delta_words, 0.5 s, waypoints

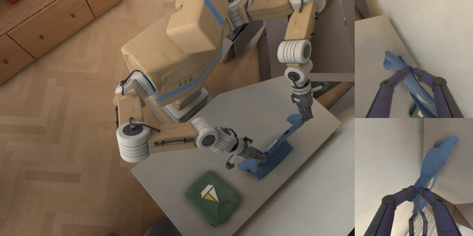R 298 875 107, 76 64 -13, -41 63 66, 0, tips 0 -3 146, 0 8 148. L 485 886 257, 42 78 -46, 10 -54 -83, 0, tips 0 5 147, 0 -11 148. Base. Camera 1941, -1 96 28, 100 2 0

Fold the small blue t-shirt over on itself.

R left 30 down 46 away 32 tipaway 2 ccw 2 tipleft 3t500524485i500464476 L left 29 down 44 away 33 tipaway 4t500476485i500536478 B500500500
